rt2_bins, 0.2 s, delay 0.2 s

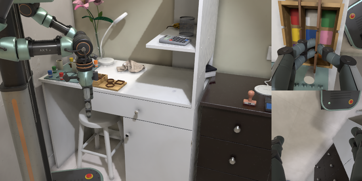R 203 -260 942, 0 0 -100, 0 100 0, 126, tips 0 -75 146, 12 74 147, -12 74 147. L 202 387 808, 14 5 -99, -55 -83 -12, 0, tips 0 7 145, 12 -7 147, -12 -8 146. Base. Camera 245 -1255 1462, 13 89 -43, 99 -15 -2

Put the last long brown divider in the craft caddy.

0 128 128 128 128 128 128 0 128 128 128 128 128 128 128 128 128 128 128 127 127 127 128 255 128 128 128 128 128 128 128 128 128 128 128 128
